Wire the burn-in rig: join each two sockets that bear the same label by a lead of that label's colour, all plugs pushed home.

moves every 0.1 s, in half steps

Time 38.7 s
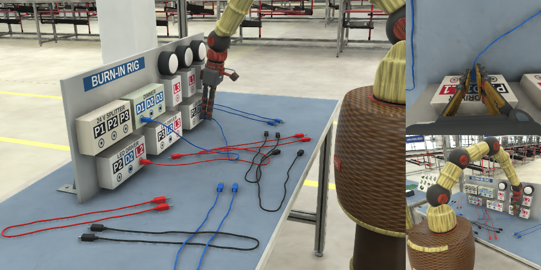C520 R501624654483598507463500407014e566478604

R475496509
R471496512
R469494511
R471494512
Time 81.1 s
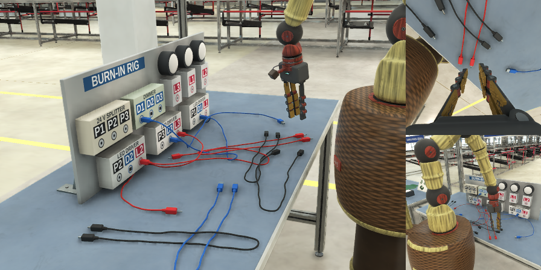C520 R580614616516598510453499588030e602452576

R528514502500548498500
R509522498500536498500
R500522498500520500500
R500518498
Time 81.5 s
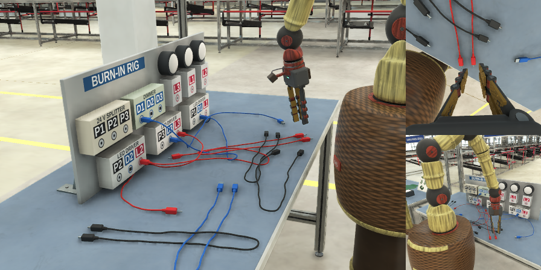C520 R581618616519598506473500596030e601456580

R502510498
R504504499500500500500
hold
hold
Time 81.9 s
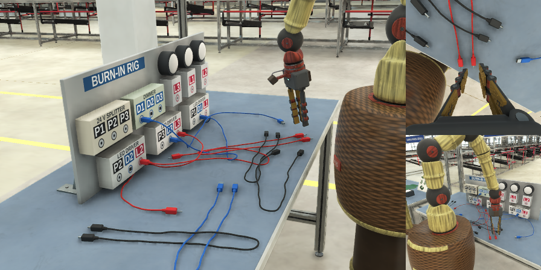C520 R582620616519598506473500596030e600457581

hold
hold
R491506496
R479518493500500498500
R475532492
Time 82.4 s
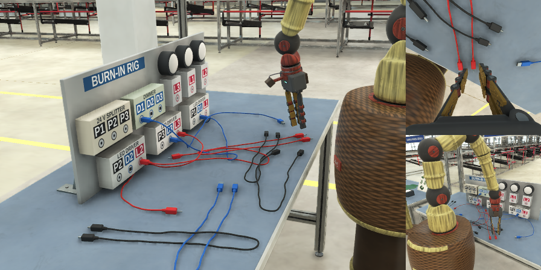C520 R579622616520598506473500596030e598459582

R477538493500500498500
R489536493
R497528497
R502518498
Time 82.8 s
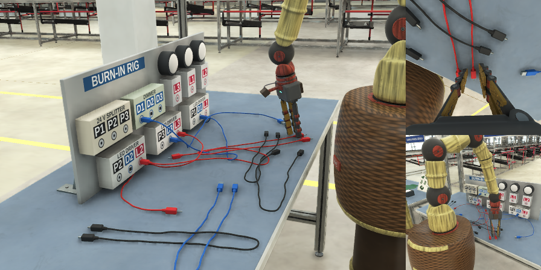C520 R576630615521598506473500596030e592465584

R502510498
R502504498e492504506
Re493502505
hold
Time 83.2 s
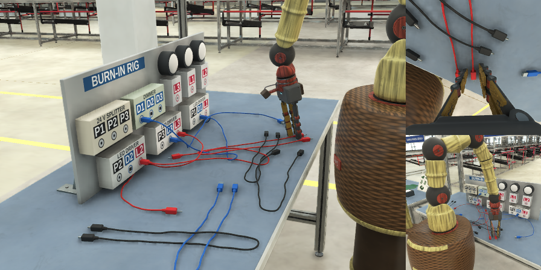C520 R577631615520598506473500596030e591466585

hold
R501500496500500500470
hold
hold
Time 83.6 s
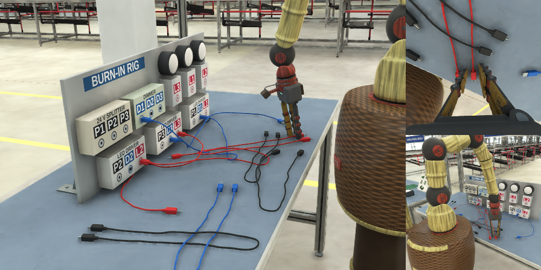C520 R577631615520598506473499596030e591466585

hold
hold
hold
hold
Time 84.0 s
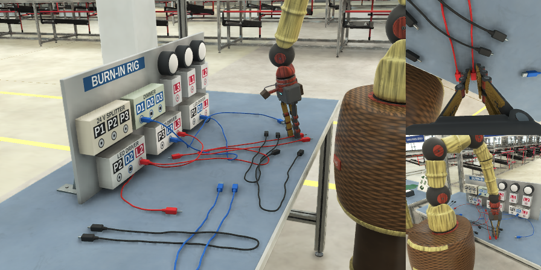C520 R576631615520598506473499596015e591466585

hold
hold
hold
hold
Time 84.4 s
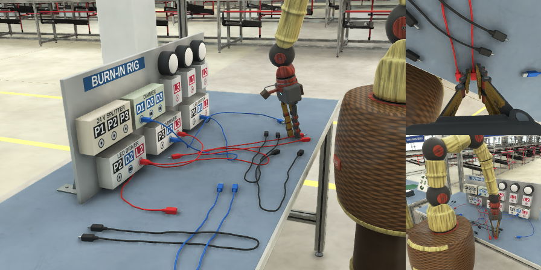C520 R576631615520598506473499596014e591466585

hold
R500474502500496500500
R494448507500488500500
R477432519500470500500
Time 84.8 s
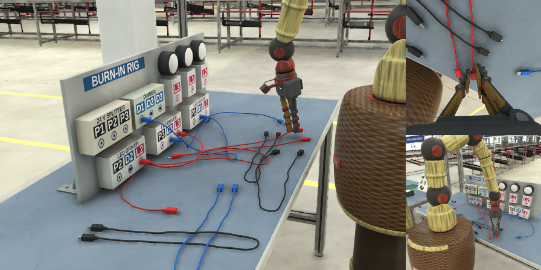C520 R575625616520598507467499595014e593462583

R467436529500452500500
R452444540500440500500
R449454544500434498500
R447464543500432498500
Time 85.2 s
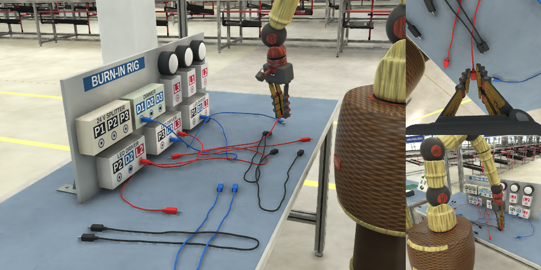C520 R566615624515598515431500572014e594456581

R447468543500430500500
R447472543500430500500
R449478544500430500500
R449484544502430500500
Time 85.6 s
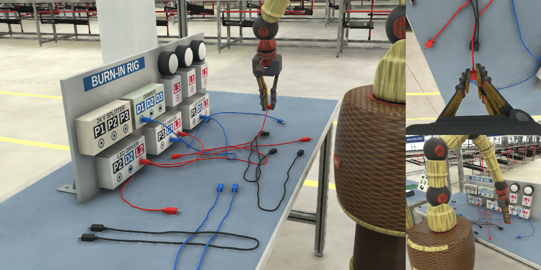C520 R554610634507598520405501531014e593454582

R450490542502430502500
R448496541500430502500
R447502543500430500500
R447510543502430500500
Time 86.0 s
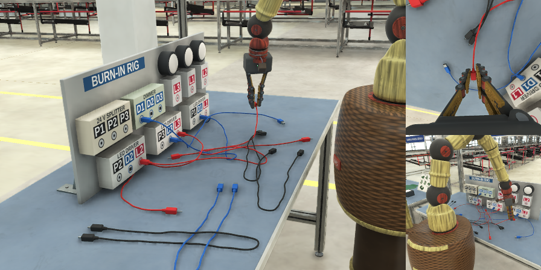C520 R543611643497598520402500482014e589455588

R448516541502430500500
R450520542502430500500
R450524542500430500500
R447528543500430502500
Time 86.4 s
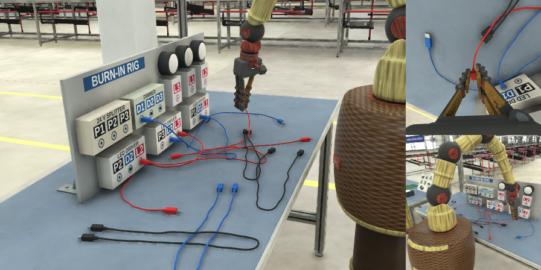C520 R532616652488598516422500438014e583460598

R446528541502430502500
R446528539502434502500
R449526536502442500500
R457522529502458500500
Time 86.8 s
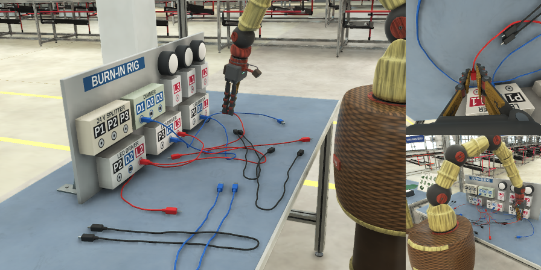C520 R521622660482598509455500411014e578470606

R462516522502472502500
R470506514502486502500
R477500509
R484496507
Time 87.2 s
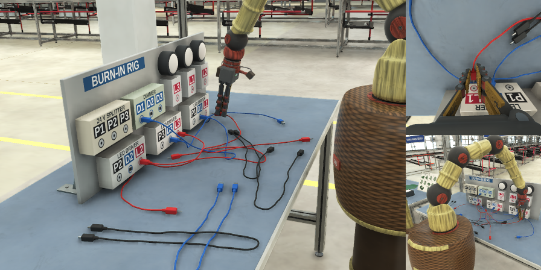C520 R515625664480598508463500407014e575475609

R489496504
R491494504
R496496501
R498498500
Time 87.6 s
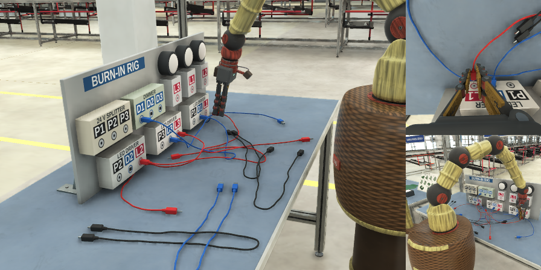C520 R513624665480598508463500407014e574476610

R498496500
hold
hold
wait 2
R498496500
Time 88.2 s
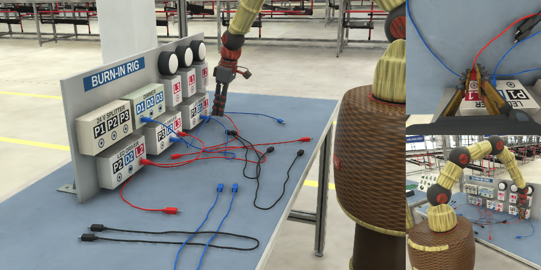C520 R512624665480598508463500407014e574476610

R494496501
R492494500
R491494502
R491494502500500500500
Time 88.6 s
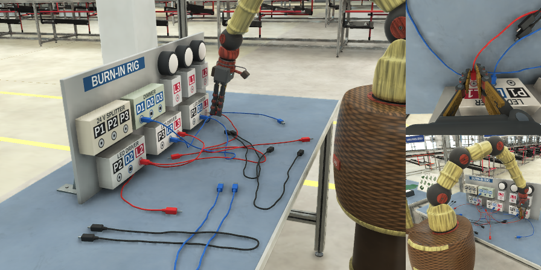C520 R511624665480598508463500407014e573477610

R491494502
R491494502
R491496502
R489496504
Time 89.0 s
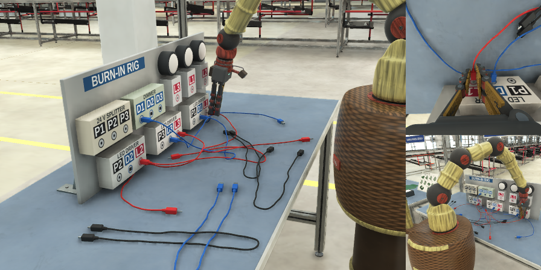C520 R509624666481598507463500407014e572478610

R489496504
R487494505
R487494505
R482494506
